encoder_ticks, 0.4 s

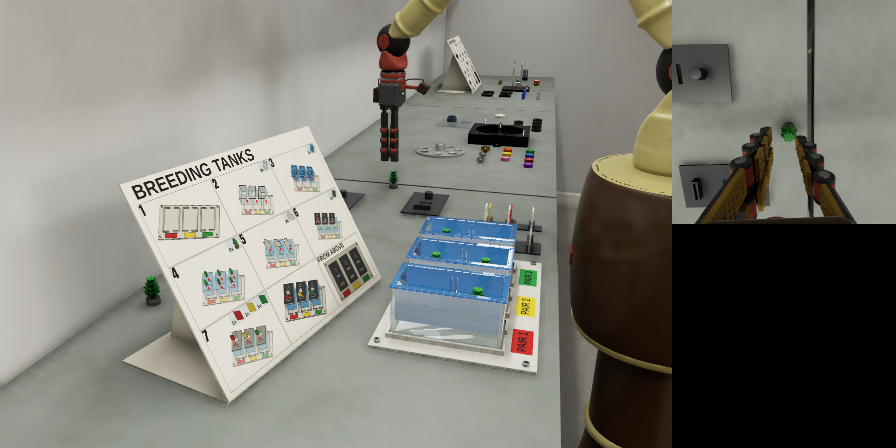R joints 25 33 27 71 1 50 -26, 647 -286 99, -1 1 -100, 0 -100 -1, 28. Torso joints 277. Base. Camera 300 1265 479, 29 -89 -34, -95 -31 -1
2334,2426,2355,2852,2055,2612,1756,28,277,0,0,2048

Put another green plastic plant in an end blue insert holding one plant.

2335,2433,2359,2849,2050,2597,1758,28,277,0,0,2048
